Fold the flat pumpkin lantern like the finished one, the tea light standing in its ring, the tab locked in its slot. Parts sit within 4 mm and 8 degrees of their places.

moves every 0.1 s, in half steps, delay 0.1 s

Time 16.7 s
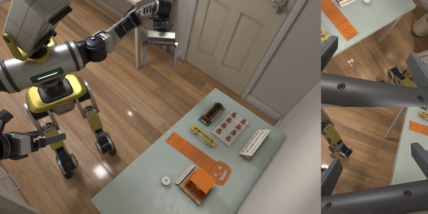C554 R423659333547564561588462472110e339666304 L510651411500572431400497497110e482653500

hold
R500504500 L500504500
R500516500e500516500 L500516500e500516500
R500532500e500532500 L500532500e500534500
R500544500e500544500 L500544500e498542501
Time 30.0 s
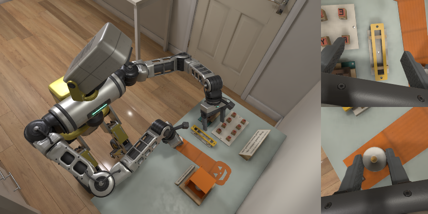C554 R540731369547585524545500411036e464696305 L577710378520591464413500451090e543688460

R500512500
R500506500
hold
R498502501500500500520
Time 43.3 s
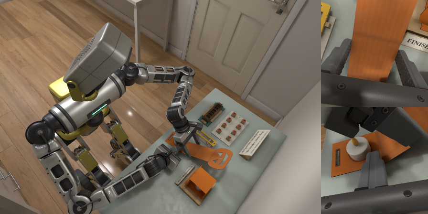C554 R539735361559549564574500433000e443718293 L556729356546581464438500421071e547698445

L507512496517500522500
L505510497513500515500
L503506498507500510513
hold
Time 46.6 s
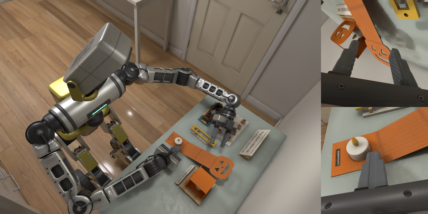C554 R539735361559549564574500433000e443718293 L582719357470551420589545496050e545702448

L535502474495458535500
L525500480495470525500
L514502488497482517500
L506502494500490507500
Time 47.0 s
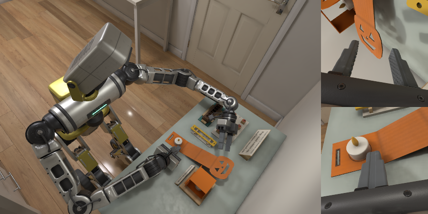C554 R539735361559549564574500433000e443718293 L588719352483543411574565517050e544705448

hold
L500500500500500500500
hold
L502502499
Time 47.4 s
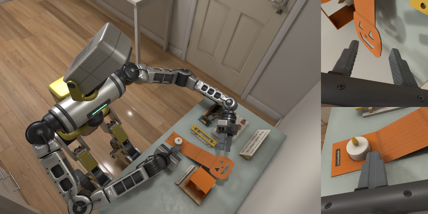C554 R539735361559549564574500433000e443718293 L588719351485542411572567519050e544705449

L500504493
L499508484
L496514469498502501500
L495518460497502499494
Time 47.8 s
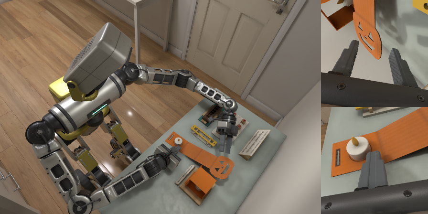C554 R539735361559549564574500433000e443718293 L588720349484542411572567519050e544705447

L491512462494504499500
L490500471490506500500
L488482486481510501500
L486464500474514501494
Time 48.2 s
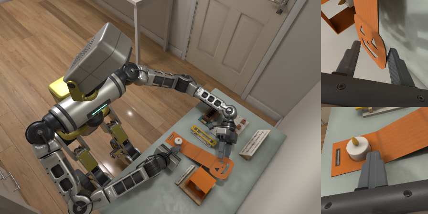C554 R539735361559549564574500433000e443718293 L586721342481536409573568511044e544708441

L483454511471518500500
L478452515470518499494
L476454518467518498500
L476456521466516496494
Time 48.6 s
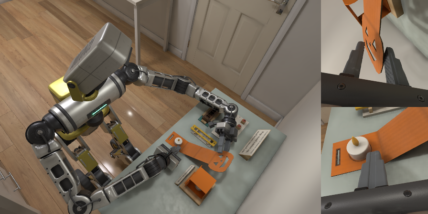C554 R539735361559549564574500433000e443718293 L582711344469516406573567487032e543711441

L474456522466514496500
L468458524468514495493
L465462526467514494500
L466464528464512493500
